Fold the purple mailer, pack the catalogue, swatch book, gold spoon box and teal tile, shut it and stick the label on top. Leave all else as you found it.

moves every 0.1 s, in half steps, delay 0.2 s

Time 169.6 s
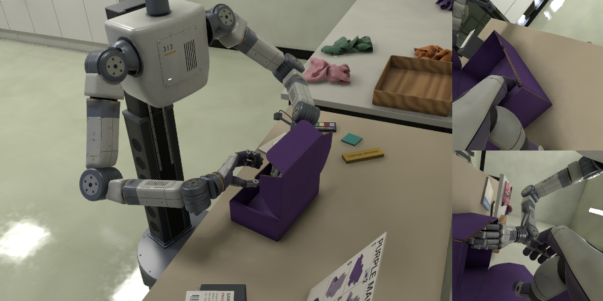C535 R509703509592535516494472596050t515515625i521579625m504579626r487580622l473583610e395703506 L533736546504600494568502574096t516508623i521394624m504393627r487393621l472397603e547687645

R477502491500514534500m500513499r500514499l500508496 L504418510489504494500t499488501i500517501m500512498r500513500l500510505
R482506487500514534500i500504499l500503498 L513450516473510490500t499485501r500512500l500510505
R485508484501512535500 L524468519466512488500i500511500m500511499r500512500l500509503
R486506483500512537500 L531468517465512490500t500496500m500505500r500506500l500504502
R486508483500514537500i500501500 L535472516465512490500m500505500r500505500l500503501
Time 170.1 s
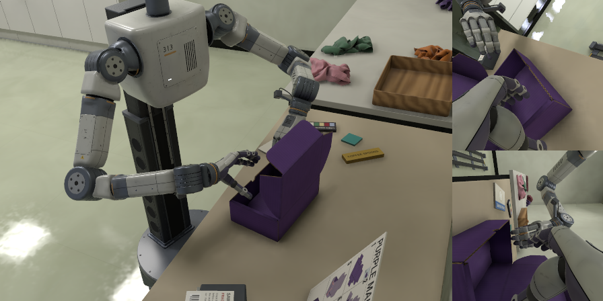C535 R503705506578562505515474595096t515488623i521604624m504606625r487607622l472603603e388696499 L535715547509598483571505570074t515496625i521410625m504405625r487405621l472407608e552680648

R486508483498514535500 L539476514463512488500t500499500m500501500r500503500
R486510483500514534500 L542480512463512488500t500493500i500504500m500501500
R489512483501514535500 L547484507463512488500t500499500i500500501m500503500
R490512482501514535500 L548488503463512488500t500494500i500503500
R492512483501512535500 L549492502463512488500t500503500i500498500
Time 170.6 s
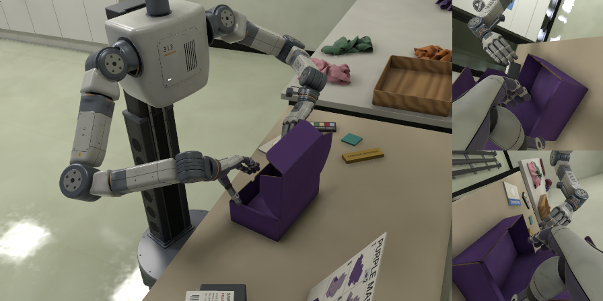C535 R499708501554584496534482592096t515488623i521606624m504606625r487607622l473602604e389689491 L545707549515586451579519558063t515491625i521415625m504410625r487412621l472411609e549675664

R492514483500512537500 L550494499463512488500
R493518484500512537500 L547494496465512487500
R496520484498514535500 L547496490465512487500
R497520486500514534500 L547500488465512487500
R501518490500514534500 L544502479463512488500
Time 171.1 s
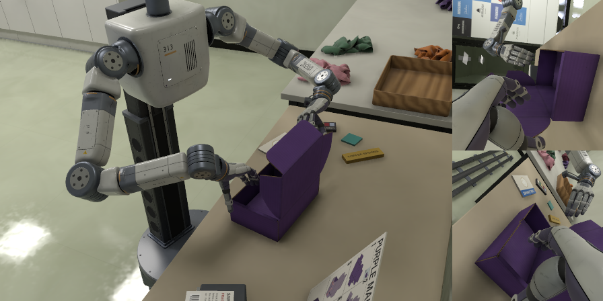C535 R495712496523597492549495587096t515488623i521606624m504606625r487607622l473602604e396684485 L558704548516564425587527541064t515492625i521414625m504413625r487413621l472411609e544679668

R506522494500512534500 L537502472463512488500
R504544499500508523500 L524504470465512487500
R501570499 L512504472469510488500
R497582500 L500504483479506493500
R497584500 L499500493
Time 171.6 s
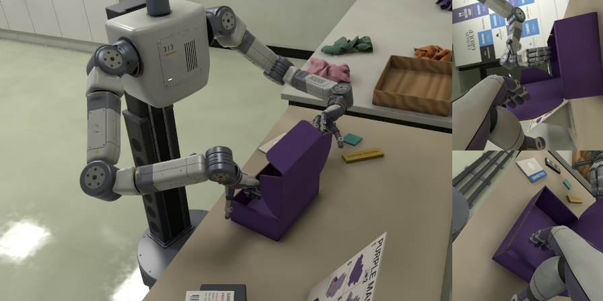C535 R495720494496600491557510582096t515488623i521606624m504606625r487607622l473602604e406683484 L567703542512534407593528522065t515493625i521413625m504413625r487413621l472411609e538692656

R499584501
R500576500
R500548500
Rm498503503
R496540499m498502503
